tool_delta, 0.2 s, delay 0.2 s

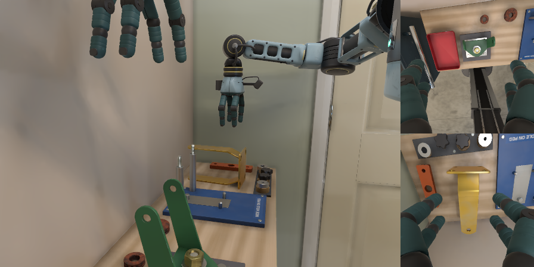R 100 141 906, 0 100 0, -34 0 -94, 67, tips 19 -41 131, 19 42 131, -19 42 131, -19 -42 131. L -69 -29 380, 0 100 0, 36 0 93, 112, tips 19 66 131, 19 -66 131, -19 -66 131, -19 66 131. Base. Camera 349, 0 20 98, 100 -1 0

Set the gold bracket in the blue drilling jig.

R481504556500499500488t500503500i500496500m500496500r500504500 L500500500 B500500500
